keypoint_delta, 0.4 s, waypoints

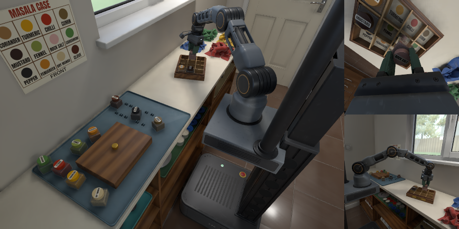R 148 577 1216, -11 99 -7, -58 0 81, 35. Base. Camera 703, 1 69 72, 100 -2 0

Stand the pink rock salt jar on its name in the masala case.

R500529500494500508506500494 B500500500
